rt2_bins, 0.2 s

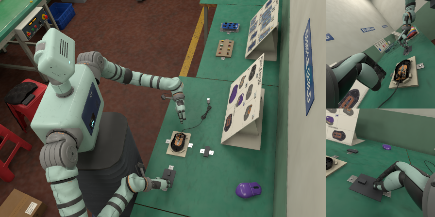R 350 -138 28, 17 55 -82, 96 -28 2, 0, tips 13 31 105, 14 47 106, 5 36 59. L 420 167 77, 7 -55 -83, -32 78 -54, 0, tips 18 -37 68, 15 -40 104, 5 -36 62. Base. Camera 529 -684 1238, -14 62 -77, 99 7 -13

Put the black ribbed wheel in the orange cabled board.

0 128 128 128 128 128 128 255 128 128 128 128 128 128 128 128 128 128 128 128 128 128 128 255 128 128 128 128 128 128 128 128 128 128 128 128
